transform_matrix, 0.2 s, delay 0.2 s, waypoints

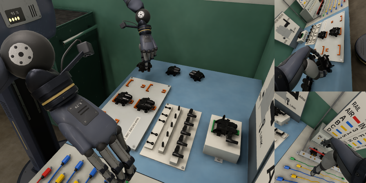R 577 -208 223, 0 0 -100, 100 0 0, 96, tips 15 -12 123, 21 106 124, 4 106 125, -13 107 122, -28 104 102. L 338 405 76, 0 0 -100, -67 74 0, 33, tips 16 -14 124, 16 -79 126, 6 -45 63, -10 -43 56, -22 -42 51. Base. Camera 760 -386 552, -41 70 -59, 87 50 -2
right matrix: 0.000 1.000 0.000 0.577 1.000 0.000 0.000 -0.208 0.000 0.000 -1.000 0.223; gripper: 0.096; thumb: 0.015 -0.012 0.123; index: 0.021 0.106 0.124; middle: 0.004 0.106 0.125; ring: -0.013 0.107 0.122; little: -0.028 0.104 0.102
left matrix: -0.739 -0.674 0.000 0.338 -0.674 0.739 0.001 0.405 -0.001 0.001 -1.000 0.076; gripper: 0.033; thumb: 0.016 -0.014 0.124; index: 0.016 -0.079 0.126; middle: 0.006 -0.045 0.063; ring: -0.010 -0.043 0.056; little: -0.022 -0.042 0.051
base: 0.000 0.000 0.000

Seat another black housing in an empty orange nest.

right matrix: 0.000 1.000 -0.001 0.577 1.000 0.000 0.000 -0.208 0.000 -0.001 -1.000 0.223
left matrix: -0.974 -0.227 -0.003 0.339 -0.227 0.974 -0.002 0.334 0.003 -0.002 -1.000 0.070; gripper: 0.018; thumb: 0.017 -0.037 0.120; index: 0.018 -0.057 0.121; little: -0.021 -0.041 0.051
